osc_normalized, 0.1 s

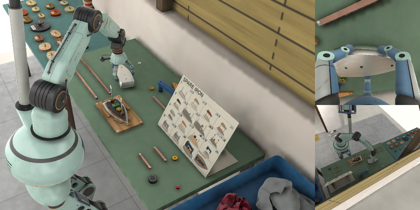R 452 359 46, 1 0 -100, 75 66 0, 86, tips 0 -46 146, 32 17 147, -61 36 147. Base. Camera -260 -1252 1246, 40 67 -63, 86 -51 0

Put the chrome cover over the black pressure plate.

[0.000, -0.001, 0.029, 0.000, 0.000, 0.000, -0.01, 0.000, 0.000, 0.000, 0.000, 0.000, 0.000, 0.000, 0.000, 0.000, 0.000, 0.000, 0.000]
